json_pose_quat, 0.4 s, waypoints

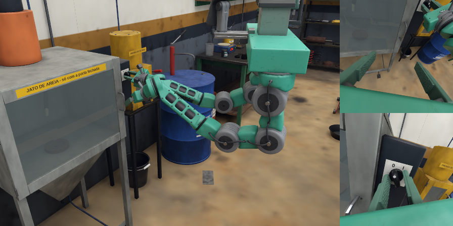R 761 -295 401, 92 -39 0, -34 -80 50, 32. L 603 -9 358, 58 -58 -57, -70 -71 0, 104. Base. Camera 145 1249 914, 20 -88 -43, -98 -22 -1
{"right": {"position": [0.761, -0.295, 0.401], "rotation": [0.315, 0.704, 0.045, 0.635], "gripper": 0.032}, "left": {"position": [0.603, -0.009, 0.358], "rotation": [0.175, 0.820, -0.338, 0.428], "gripper": 0.104}, "base": [0.000, 0.000, 0.000]}

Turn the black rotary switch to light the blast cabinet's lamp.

{"right": {"rotation": [0.314, 0.705, 0.045, 0.634], "gripper": 0.009}}
